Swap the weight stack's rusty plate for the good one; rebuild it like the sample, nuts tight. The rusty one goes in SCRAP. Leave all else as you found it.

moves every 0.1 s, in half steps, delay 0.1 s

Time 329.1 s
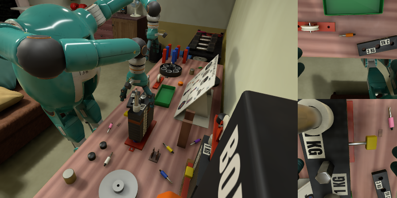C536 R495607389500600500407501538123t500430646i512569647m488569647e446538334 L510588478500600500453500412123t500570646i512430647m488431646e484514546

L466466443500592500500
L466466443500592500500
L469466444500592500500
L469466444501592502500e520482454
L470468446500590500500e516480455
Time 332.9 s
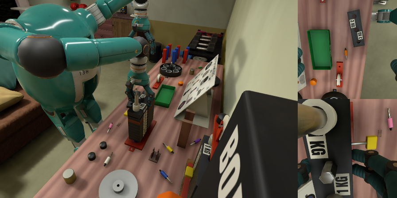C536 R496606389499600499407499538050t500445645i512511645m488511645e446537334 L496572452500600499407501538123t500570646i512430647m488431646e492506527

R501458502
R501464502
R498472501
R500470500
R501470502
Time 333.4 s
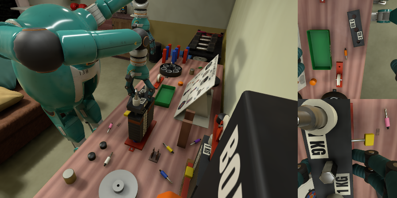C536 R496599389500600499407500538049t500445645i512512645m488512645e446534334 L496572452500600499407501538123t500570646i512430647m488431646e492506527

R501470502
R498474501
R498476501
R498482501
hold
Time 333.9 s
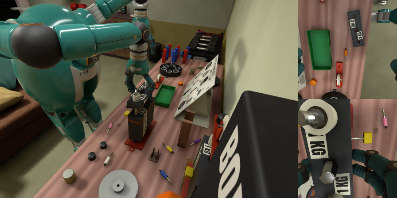C536 R496594389500600499407500538049t500445645i512512645m488512645e445532334 L496572452500600499407501538123t500570646i512430647m488431646e492506527

hold
R500486500498500497500
R500480500
R500470500
R500466500
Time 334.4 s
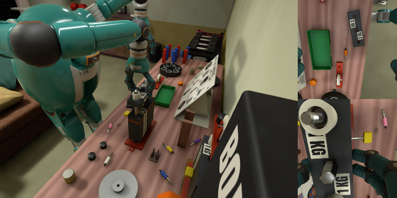C536 R496592389500600499407501538049t500445645i512512645m488512645e445531334 L496572452500600499407501538123t500570646i512430647m488431646e492506527

R500466500
R498466501
R498466501
R499462503e497478504
R498452501e497474506
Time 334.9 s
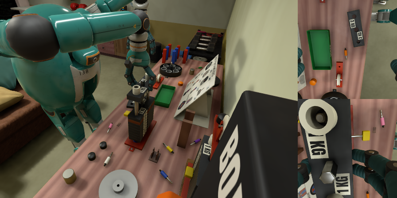C536 R496585388500600499407501538049t500445645i512512645m488512645e445528334 L496572452500600499407501538123t500570646i512430647m488431646e492506527

R500438500e495470507
R500418500e493460508
R498410501e492456511
R497418499e491460509
R494432497e489468504
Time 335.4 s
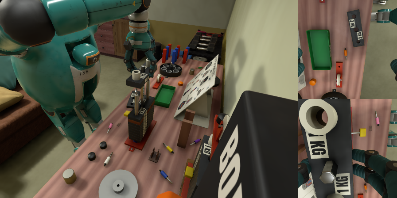C536 R496568388500600499407501537049t500445645i512512645m488512645e443520336 L496572452500600499407500538123t500570646i512430647m488431646e492506527

R481460486e483482491
R469472474e470486475
R449480458e452490458
R433484446e436492447
R423484435e421494441
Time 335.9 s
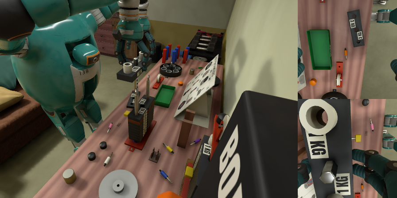C536 R487561381500600499407501537049t500445645i512512645m488512645e437516331 L496572452500600499407501538123t500570646i512430647m488431646e492506527

R419486433e415496442
R419484433e406496447
R419484433e403500453
R419478433e399498463
R419484433e398502470
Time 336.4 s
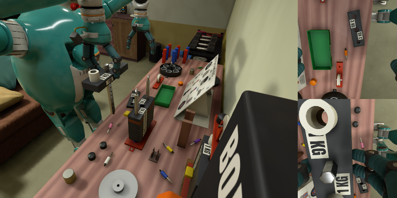C536 R465559363501600499407501537049t500445645i512512645m488512645e413516316 L496572452500600499407501538123t500570646i512430647m488431646e492506527

R422484434e393502477
R427484440e397504484
R445484455e424500495
R463486470e449500499
R483486486e473498501
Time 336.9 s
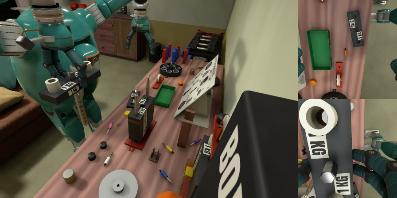C536 R447558347501600499407501537049t500445645i512512645m488512645e386517310 L495572452500600499407501538123t500570646i512430647m488431646e492506527

Re494498501
R501490502
hold
hold
hold
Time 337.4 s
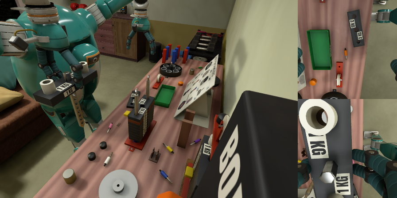C536 R446558346500600499407501537049t500445645i512512645m488512645e383518310 L496572452500600499407501538123t500570646i512430647m488431646e492506527

hold
R499488503
hold
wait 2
L502500483
L505502460
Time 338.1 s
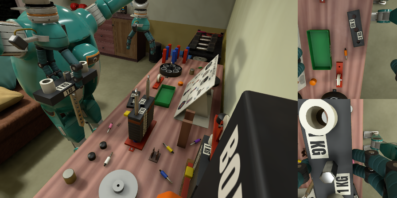C536 R446557346500600499407501537049t500445645i512512645m488512645e383517310 L496572452500600499407501538123t500570646i512430647m488431646e492506527

L511502434
L514502414
L515504400e521494399
R498490501 L515504395500500500500e516496393
L515502395e509502394
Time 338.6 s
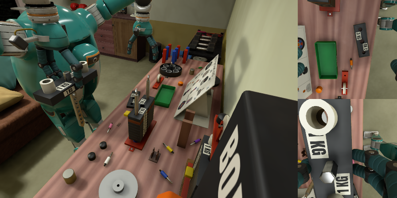C536 R446557346500600498407501537049t500445645i512512645m488512645e383517310 L499573433500600500407500538123t500570646i512430647m488431646e498505507

L518504396e506510396
L517500394e497512396
L516504397e493518396
L516502397e485520399
L515506404
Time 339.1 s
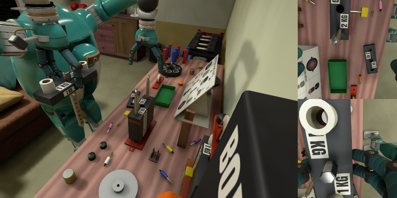C536 R446557346500600498407501537049t500445645i512512645m488512645e383517310 L504573404500600500407500538123t500570646i512430647m488431646e499507478

L512504422
L510510444
L507524467
L503540485
L502566495
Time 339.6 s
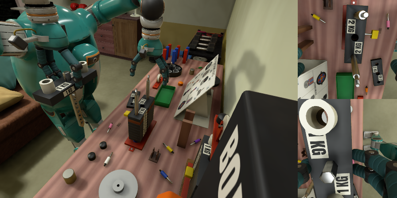C536 R446557346500600499407501537049t500445645i512512645m488512645e383517310 L507577385500600500407500538123t500570646i512430647m488431646e494514458

L502586499
L500600500
L498600501e510544492
L499588503
L501570502
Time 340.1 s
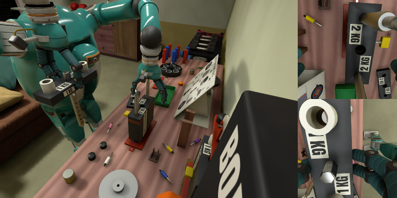C536 R446557346500600499407501537049t500445645i512512645m488512645e383517310 L507600384500600500407500538123t500570646i512430647m488431646e497526456

L500554500
L500540500
L498522501
hold
hold
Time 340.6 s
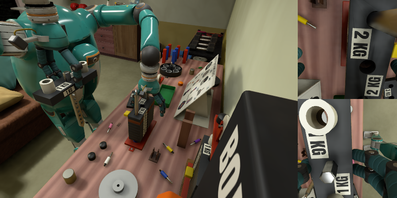C536 R446557346500600499407501537049t500445645i512512645m488512645e383517310 L507614384500600500407500538123t500570646i512430647m488431646e498533455

hold
L501498502
hold
hold
L499498503
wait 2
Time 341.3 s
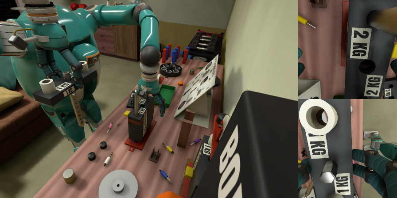C536 R446557346500600499407501537049t500445645i512512645m488512645e383517310 L507613384500600500407500538123t500570646i512430647m488431646e498533455

hold
Lt500494500i500509501m500512501
Lt500493501i500525505m500525505
Lt500492501i500525504m500525504
Lt500492501i500525502m500525501
Lt500493500i500525499m500525499
Lt500494499i500525497m500525497
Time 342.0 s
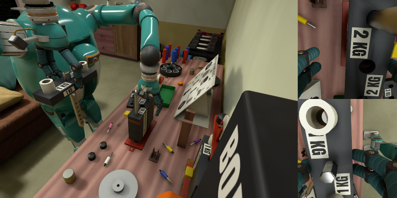C536 R446557346500600499407501537049t500445645i512512645m488512645e383517310 L507613384500600500407500538088t500562647i512456651m488458650e498533455

Lt500494499i500524496m500524495
Lt500490498i500524493m500523493
L503498501t500485498i500523491m500522491
Lt500480498i500518491m500517492
Lt500473498i500521489m500521489
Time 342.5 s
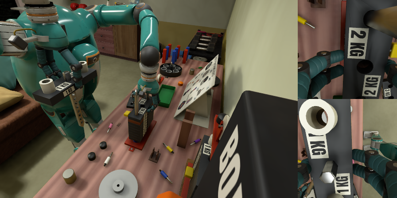C536 R445557346500600499407501537049t500445645i512512645m488512645e383517310 L507614384500600500407500538052t500558644i512490645m488490645e498533455

Lt500465498i500521488m500521488
Lt500466498
L501492502
L501490502
L501486502
L498482501
L498480501
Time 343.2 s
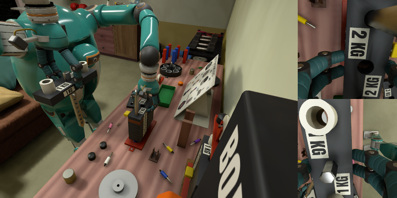C536 R446557346500600499407501537049t500445645i512512645m488512645e383517310 L507613384501600500407501538050t500557643i512491645m488491644e498533455

L500482500
hold
hold
hold
L498488501
L498482501502500499500
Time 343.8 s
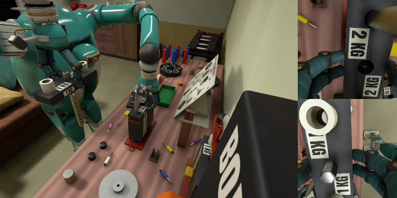C536 R446557346500600499407501537049t500445645i512512645m488512645e383517310 L507612384501600500407501538050t500557643i512491645m488491644e498531456

L498478501
L499474503
L499472503
L499466503
L499466503
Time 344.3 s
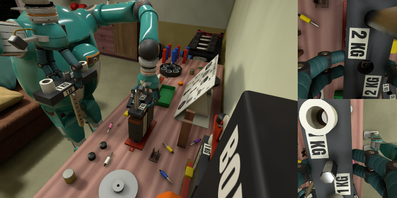C536 R446557346500600499407501537049t500445645i512512645m488512645e383517310 L507607384502600500407502538050t500557643i512491645m488491644e498529456

L498468501
L498472501
L500474500
L501476502
L499478503
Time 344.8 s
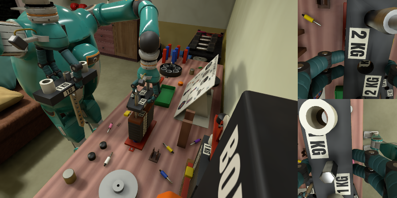C536 R446557346500600499407501537049t500445645i512512645m488512645e383517310 L507601384502600500407502538050t500557643i512491645m488491644e497526457

L499482503
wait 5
L498494501
hold
hold
hold
L497490502
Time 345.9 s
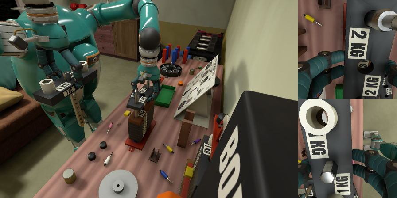C536 R446557346500600499407501537049t500445645i512512645m488512645e383517310 L507599384502600500407502538050t500557643i512491645m488491644e497525457

L497484502503500501500
L497474502
L498468501
L499468503
L499468503
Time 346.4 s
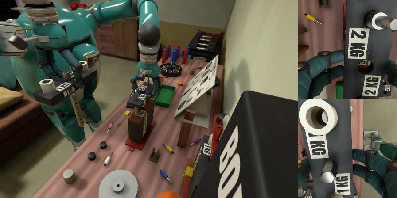C536 R446557346500600499407501537049t500445645i512512645m488512645e383517310 L507594384502600501407501538050t500557644i512490645m488491644e497523456

L498468501
L498466501
L497468504e494482501
L499466503e494482501
L499454503e491480500
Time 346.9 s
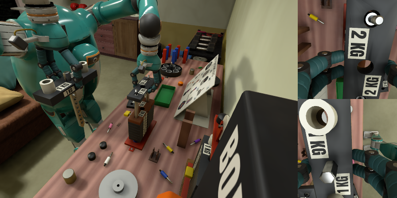C536 R446557346500600499407501537049t500445645i512512645m488512645e383517310 L507587384502600501407501538050t500557644i512490645m488491644e496519457

L498444501e491476500
L497432504e488470502
L498436508e491474505
L499444519e496472518
L498470538e508480535
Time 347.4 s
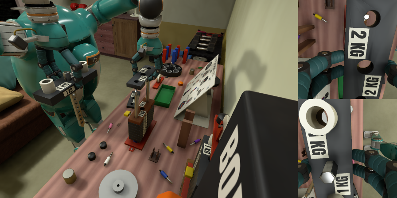C536 R446557346501600499407501537049t500445645i512512645m488512645e383517310 L507573385502600501407502538050t500557644i512490645m488490644e493513458

L498484563e518478561
L498488583e523476581
L499494601e522480597
L499492608e517482605
L498492611e510486609
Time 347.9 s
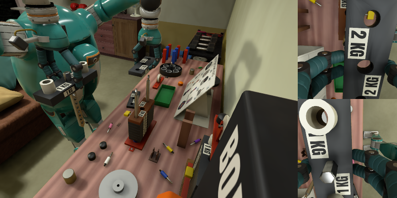C536 R446557346500600499407501537049t500445645i512512645m488512645e383518310 L507571405502600501407502538050t500557644i512490645m488490644e498507476

L496498612e505492607
L498500611e498496607
L498510611e494504604
L498520607e489510600
L499530604e486518595
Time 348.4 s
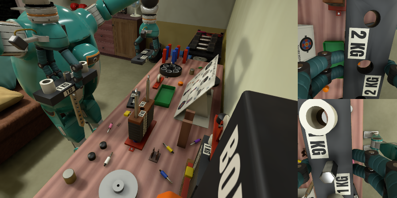C536 R446558346500600499407501537049t500445645i512512645m488512645e383517310 L506574435502600501407502538050t500557644i512490645m488490644e499506506

L499536601e481522593
L498542599e476524589
L498544599e471526587
L498544599e465530586
L498544599e457528583
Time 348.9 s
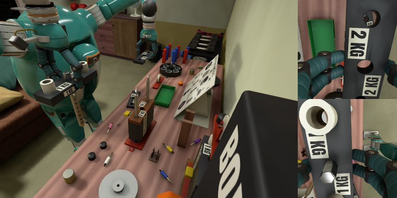C536 R446558346500600499407501537049t500445645i512512645m488512645e383517310 L506587463502600501407501538050t500557644i512490645m488490644e493512532

L498542599e450524578
L497546598e447526573
L498552595e448528566
L499558585e451524552
L497572577e464522538
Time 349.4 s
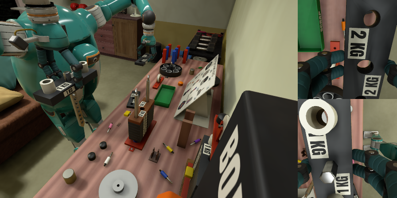C536 R446557346500600499407501537049t500445645i512512645m488512645e383517310 L506601489502600501407501538050t500557644i512490645m488490644e480520553

L497584561e482522521
L499590544e503520505
L498600524e529524486
L499600510e538524479
L499602503e548532471
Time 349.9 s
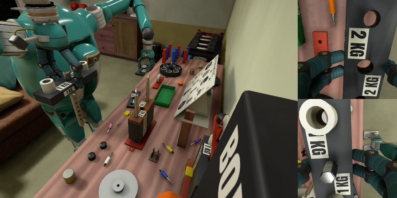C536 R446558346500600499407501537049t500445645i512512645m488512645e383517310 L505628501501600501407501538050t500557644i512490645m488490644e477527558

L498594501e546538467
L496580500e540542469
L499558498e528532477
L498540501e520524482
L498524501e510518490
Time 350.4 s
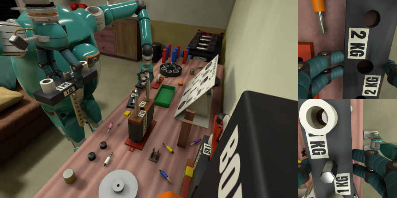C536 R446558346500600499407501537049t500445645i512512645m488512645e383517310 L505651501501600501407501538050t500557644i512490645m488490644e489537550

L500508500e505508493
Le504502495
hold
hold
Lt500509499i500501498m500501497
Lt500513498i500489498m500490497
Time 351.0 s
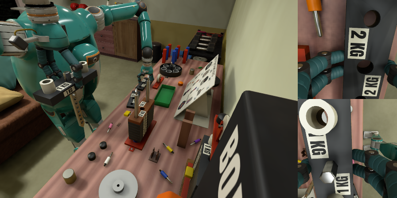C536 R446558346500600499407501537049t500445645i512512645m488512645e383517310 L505653501501600501407501538050t500557644i512490645m488490644e490539548

Lt500516497
Lt500513498i500488499m500488499
L499506503499500498500t500504501i500493502m500491503
Lt500500502i500498503m500496504
L498502501500500500500t500497503i500500503m500500504
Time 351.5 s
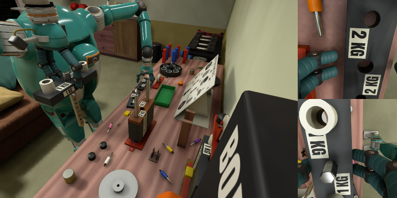C536 R446558346500600499407501537049t500445645i512512645m488512645e383517310 L505653501502600501407501538079t500574642i512478643m488478642e490539548

Lt500497503i500502503
Li500502503
Lt500498501i500503503
Li500502503
Li500501502
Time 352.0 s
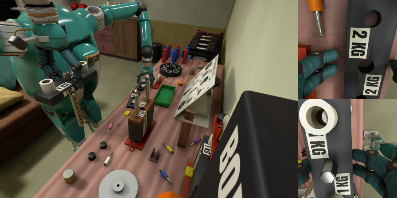C536 R446558346500600499407501537049t500445645i512512645m488512645e383517310 L506653501502600501407502538075t500570645i512480647m488478646e490539548

L497504502i500499501
L497488502i500497499
L497464502i500496497
L500430500i500498497
L500408500i500500499
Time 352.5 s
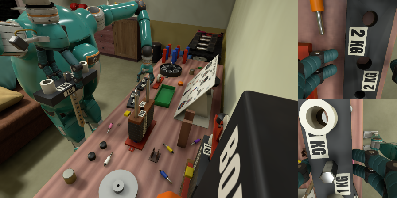C536 R446558346500600499407501537049t500445645i512512645m488512645e383517310 L505649501502600501407501538074t500569645i512479647m488478646e488537550

L500396500
L499390498i500501501m500501501
L499390487
L500394475
L500402459
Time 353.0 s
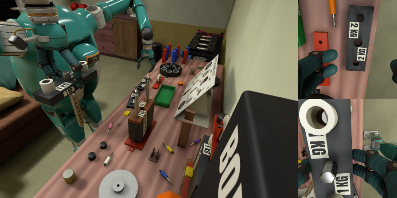C536 R446557346500600499407501537049t500445645i512512645m488512645e383517310 L505621500502600501407502538074t500570645i512478646m488479647e476526558

L502408442e521472477
L502420426499500503500e540468457
L501432415
L499446409
L500446402
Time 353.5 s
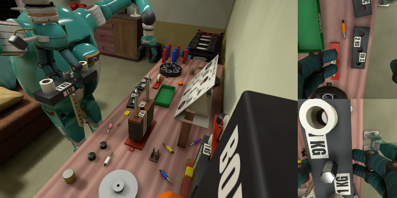C536 R446558346500600499407500537049t500445645i512512645m488512645e383517310 L506598483501600501407500538074t500570645i512479647m488479647e482519550

L498452402
L500452402e543468412
L501452399e536466409
L499452400e529470408
L497458401e524478408
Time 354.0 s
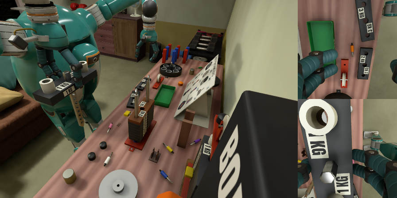C536 R446557346501600498407501537049t500445645i512512645m488512645e383517310 L506584455501600501407501538074t500570645i512479647m488479647e495511527

L499458400498500501500e516476406
L500470397
L501478394
L500484390
L499492391
